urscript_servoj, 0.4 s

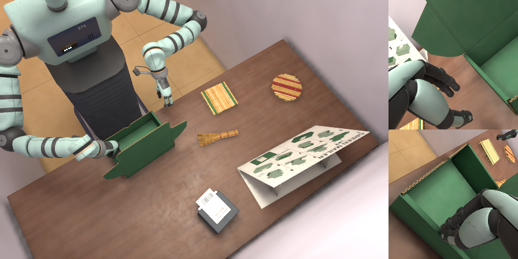R joints 57 40 -38 95 108 -101 -11, 503 -114 885, 8 -19 -98, -4 98 -19, 0, tips 11 33 104, 18 40 105, 3 41 105. L joints 43 58 -36 138 76 -111 111, 430 171 927, 0 -14 -99, -100 -5 0, 33, tips 12 -16 104, 18 -62 105, 4 -62 105. Torso joints 227. Base. Camera 959 -75 2051, -29 23 -93, 56 83 3
servoj([0.9954, 0.7028, -0.6649, 1.6574, 1.8818, -1.7670, -0.1861]) # right
rq_move(255) # right
set_thumb([0.011, 0.033, 0.104]) # right
set_index([0.018, 0.040, 0.105]) # right
set_middle([0.003, 0.041, 0.105]) # right
servoj([0.7584, 1.0198, -0.6265, 2.4016, 1.3208, -1.9353, 1.9410]) # left
rq_move(150) # left
set_thumb([0.012, -0.016, 0.104]) # left
set_index([0.018, -0.062, 0.105]) # left
set_middle([0.004, -0.062, 0.105]) # left
set_torso([0.227])
set_base([0.000, 0.000, 0.0000])

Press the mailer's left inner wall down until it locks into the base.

servoj([0.9711, 0.6823, -0.6721, 1.6435, 1.8418, -1.7425, -0.2118]) # right
set_thumb([0.011, 0.035, 0.102]) # right
set_index([0.018, 0.041, 0.105]) # right
set_middle([0.004, 0.040, 0.105]) # right
servoj([0.7589, 1.0189, -0.6271, 2.4007, 1.3207, -1.9357, 1.9410]) # left
rq_move(149) # left
set_thumb([0.013, -0.016, 0.104]) # left
set_base([0.000, 0.000, 0.0003])
